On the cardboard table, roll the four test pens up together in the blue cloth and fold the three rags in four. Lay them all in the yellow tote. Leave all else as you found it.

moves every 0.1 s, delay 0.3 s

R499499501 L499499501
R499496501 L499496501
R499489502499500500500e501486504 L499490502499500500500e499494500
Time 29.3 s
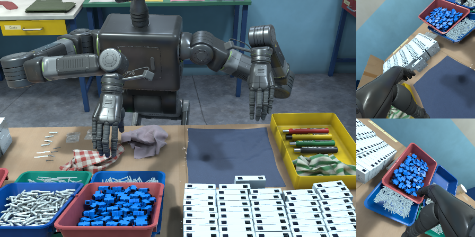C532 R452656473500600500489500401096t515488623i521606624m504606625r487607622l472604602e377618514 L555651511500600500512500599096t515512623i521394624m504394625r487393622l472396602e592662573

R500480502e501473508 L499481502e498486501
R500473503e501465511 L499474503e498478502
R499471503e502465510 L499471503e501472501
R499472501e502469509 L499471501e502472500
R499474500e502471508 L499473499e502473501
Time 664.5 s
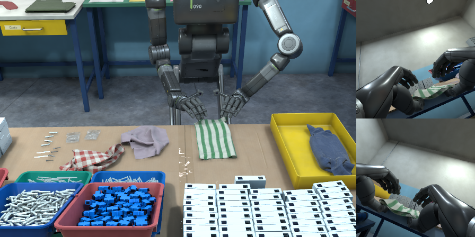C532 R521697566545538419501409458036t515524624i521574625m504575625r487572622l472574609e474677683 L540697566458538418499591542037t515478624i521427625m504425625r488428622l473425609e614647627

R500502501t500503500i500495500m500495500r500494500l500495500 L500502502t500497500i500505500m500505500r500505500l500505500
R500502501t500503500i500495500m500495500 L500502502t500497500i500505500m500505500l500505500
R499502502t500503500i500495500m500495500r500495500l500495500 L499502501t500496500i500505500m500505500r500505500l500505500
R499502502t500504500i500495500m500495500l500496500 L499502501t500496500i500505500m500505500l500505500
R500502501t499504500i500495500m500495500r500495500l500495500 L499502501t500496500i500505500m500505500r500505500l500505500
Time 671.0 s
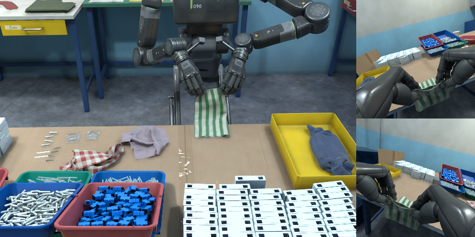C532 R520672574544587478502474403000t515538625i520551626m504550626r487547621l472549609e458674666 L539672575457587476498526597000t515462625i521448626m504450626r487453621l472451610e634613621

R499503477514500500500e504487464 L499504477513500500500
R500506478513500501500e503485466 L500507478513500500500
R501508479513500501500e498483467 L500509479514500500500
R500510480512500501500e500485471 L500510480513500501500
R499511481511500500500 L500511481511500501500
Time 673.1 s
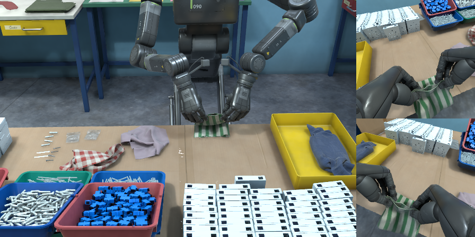C532 R520685550544587524502526403000t514538625i520551626m504550626r487547621l472549609e459657628 L539685550456587522498474597000t515462625i521448626m504450626r487453621l472451610e614599607

hold
R500504499502500501500 L500505498503500500500
R499509496505500501500e501492490 L500510496506500500500
R499512495507500501500e500489487 L499512495507500500500
R498512494506500500500e500490488 L499511495506500500500
R499512496505500500500 L499512496505500500500
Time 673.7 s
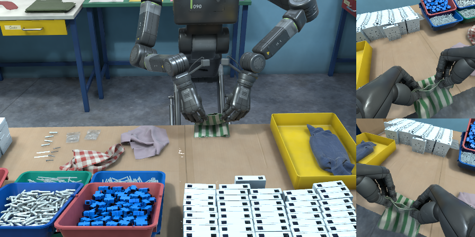C532 R520686550543586526502528404000t514538625i520551626m504550626r487547621l472549609e460656627 L539686550456586525498472596000t515462625i521448626m504450626r487453621l472451610e612601606

R499511497504500500500 L500511497504500501500
R500506499 L500506499
hold
L500499501
R500499501
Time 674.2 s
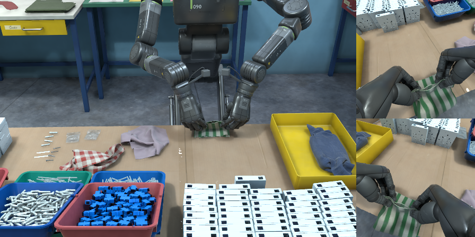C532 R519693547543583535502537407000t514538625i520551626m504550626r487547621l472549609e461653623 L539693547455583533499462593000t515462625i521448626m504450626r487453621l472451610e609608606

hold
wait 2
R500499500t502519493i500489496m500495497r500501500l500501500 Lt502481493i499512495m500505497r500499500l500499500
R500500499t502513496i500494498m500498499r500503500l500503500 L499499500500499499500t501487496i500507497m500502498r500496501l500497500
R499500498t501501498i501506500m500507499r500508500l501506500 L500499499t501500499i501495500m500493500r500488501l500492500
R500499498t500503499i500501499m500503499r500506500l500505500 L500499498t500498499i500499499m501496499r500493500l499493500
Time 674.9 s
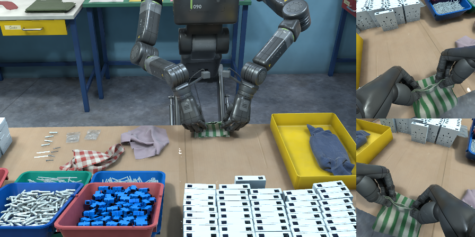C532 R520693547543584534502537407000t515538625i520551626m504550626r487547621l472549609e461653623 L539693547455583533499463593000t515462625i521447626m504450626r487453621l472451610e609608606

R500498497t500496500i500509500m501508500r500509500l500508500 L500498497t500505500i500494499m501492500r500492500l500491500
R500498497t500497500i500504499m500503500r500504500l500505500 L500497497t500503500i500497499m500497500r500498500l500496500
R500497497t500492500i500508499m500508500r500508500l499509500 L500497497t500508500i500493499m500493500r500493500l500493500
R500496496t500498500i500501500m500502500r500502500l500503500 L500497497t500502500i500498500m500498500r500497500l500498500
R500496496t500494500i500505500m500506500r500507500l500507500 L499497497t500507500i500494501m500493500r500493500l500493500
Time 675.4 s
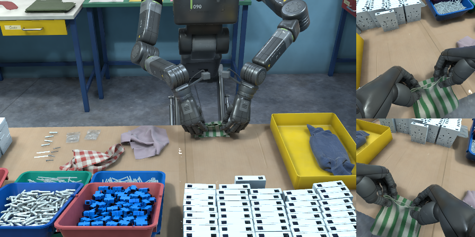C532 R519693545543583534502537407007t515537625i521559626m504557625r487557621l473559609e462652622 L539693546456584533498463593007t515464625i521442625m504442625r487442622l472440610e607608605

R500497496t500497500i500502500m500503500r500503500l500503500 L500496496t500503500i500498501m500497500r500497500l500497500
R500496497t500492500i500507500m500508500r500508500l500508500 L500496497t500508500i500493500m500493500r500492500l500492500
R500495497t500498500i500502500m500502500r500502500l500502500 L500495497t500502500i500498500m500499500r500498500l500498500
R500494497t500494500i500506500m500506500r500506500l500506500 L500494497t500506500i500494500m500494500r500494500l500494500
R500493497t500498500i500502500m500502500r500502500l500502500 L500493496t500501500i500498500m500498500r500499500l500499500e496496498
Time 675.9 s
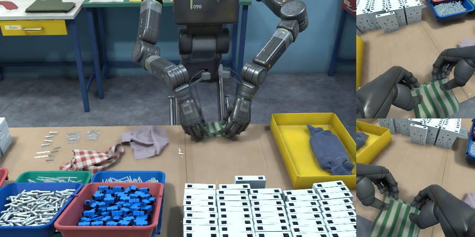C532 R520692543543583534502537407020t515530624i521564625m504564625r487565621l472567609e463650620 L539692544456584533498462593021t515471624i521436626m504435625r487435622l472433610e606609605

R500489496t500492500i500507500m500507500r500507500l500507500 L500490496t500507500i500493500m500493500r500493500l500493500
R500486497t500492500i500508500m500508500r500508500l500508500 L500485497t500508500i500492500m500493500r500493500l500492500
R500480499 L500479499
R500478500 L500478501
R500484501 L500485501
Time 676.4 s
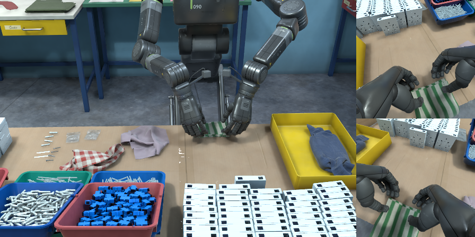C532 R520688541543583534502537407037t515521624i521573625m504573625r487573621l472576610e464648618 L539688541456584533497462593037t515479624i521427626m504427625r487426622l472424610e606606605

L500493501
hold
hold
hold
R492493504497499501500 L499496509493500498500t500505500i500495500m500495500r500495500l500495500
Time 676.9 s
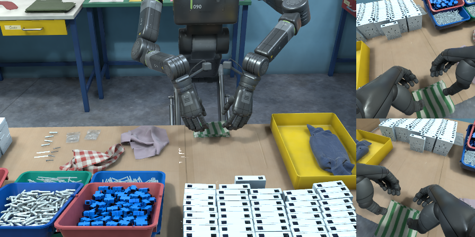C532 R520682541543584534502537407044t514518624i521576625m504576625r487577621l472579609e463647617 L539682541456584533497463593044t515483624i521423626m504424625r487424622l472421610e607603605

R485487507494498502500 L498493517487501497500t500510500i500490500m500489500r500489500l500490499
R481484509493498502500 L497490523484501497500t500514500i500487500m500486500r500486500l501490499
R482484509493498501500 L497491524484501496500e516486506
R481484508493497501500 L497491524483501496500
R482485507493497502500 L497492522483501497500l500498499
R482485508493497502500 L496493521483501497500
